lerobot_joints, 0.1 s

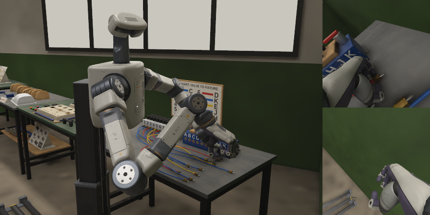R joints 27 38 -14 127 34 -104 32, 500 -256 317, 0 0 -100, 100 0 0, 16, tips 17 25 106, 17 69 108, 6 44 74, -10 41 66, -22 40 60. L joints 55 64 -107 86 15 -42 122, 487 477 -1, 7 -7 -99, -72 -69 0, 15, tips 17 -25 106, 17 -68 108, 6 -43 74, -10 -41 66, -22 -39 60. Torso joints 883. Base. Camera 479 -1259 728, -19 96 -22, 98 20 0
{"right_j1.pos": 27.5, "right_j2.pos": 37.6, "right_j3.pos": -13.7, "right_j4.pos": 127.4, "right_j5.pos": 34.0, "right_j6.pos": -103.6, "right_j7.pos": 32.2, "right_grip.pos": 17, "right_thumb_x.pos": 16.8, "right_thumb_y.pos": 25.4, "right_thumb_z.pos": 106.4, "right_index_x.pos": 17.4, "right_index_y.pos": 68.7, "right_index_z.pos": 108.0, "right_middle_x.pos": 5.9, "right_middle_y.pos": 43.7, "right_middle_z.pos": 74.4, "right_ring_x.pos": -9.8, "right_ring_y.pos": 40.6, "right_ring_z.pos": 66.0, "right_little_x.pos": -21.7, "right_little_y.pos": 39.5, "right_little_z.pos": 59.6, "left_j1.pos": 54.9, "left_j2.pos": 64.4, "left_j3.pos": -106.8, "left_j4.pos": 86.2, "left_j5.pos": 15.3, "left_j6.pos": -42.1, "left_j7.pos": 122.3, "left_grip.pos": 16, "left_thumb_x.pos": 17.2, "left_thumb_y.pos": -25.5, "left_thumb_z.pos": 106.2, "left_index_x.pos": 17.1, "left_index_y.pos": -68.4, "left_index_z.pos": 107.9, "left_middle_x.pos": 5.9, "left_middle_y.pos": -43.3, "left_middle_z.pos": 73.8, "left_ring_x.pos": -9.6, "left_ring_y.pos": -40.6, "left_ring_z.pos": 66.1, "left_little_x.pos": -21.7, "left_little_y.pos": -38.8, "left_little_z.pos": 59.5, "t1.pos": 883.4, "forward.pos": 0.0, "left.pos": 0.0, "turn_left.pos": 0.0}

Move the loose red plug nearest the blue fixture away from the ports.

{"right_j1.pos": 27.6, "right_j2.pos": 37.5, "right_j3.pos": -13.8, "right_j4.pos": 127.1, "right_j5.pos": 33.9, "right_j6.pos": -103.6, "right_j7.pos": 32.2, "right_grip.pos": 17, "right_thumb_x.pos": 16.9, "right_thumb_y.pos": 24.6, "right_thumb_z.pos": 106.4, "right_index_x.pos": 16.6, "right_index_y.pos": 68.7, "right_index_z.pos": 108.0, "right_middle_x.pos": 5.9, "right_middle_y.pos": 43.8, "right_middle_z.pos": 74.5, "right_ring_x.pos": -9.9, "right_ring_y.pos": 40.6, "right_ring_z.pos": 65.5, "right_little_x.pos": -21.6, "right_little_y.pos": 39.5, "right_little_z.pos": 59.6, "left_j1.pos": 54.1, "left_j2.pos": 63.5, "left_j3.pos": -106.5, "left_j4.pos": 84.7, "left_j5.pos": 14.7, "left_j6.pos": -41.5, "left_j7.pos": 123.0, "left_grip.pos": 9, "left_thumb_x.pos": 17.2, "left_thumb_y.pos": -29.4, "left_thumb_z.pos": 106.2, "left_index_x.pos": 17.1, "left_index_y.pos": -63.5, "left_index_z.pos": 107.9, "left_middle_x.pos": 6.1, "left_middle_y.pos": -44.1, "left_middle_z.pos": 73.6, "left_ring_x.pos": -9.6, "left_ring_y.pos": -40.6, "left_ring_z.pos": 66.2, "left_little_x.pos": -21.5, "left_little_y.pos": -38.7, "left_little_z.pos": 59.5, "t1.pos": 883.4, "forward.pos": -0.1, "left.pos": 0.0, "turn_left.pos": 0.0}
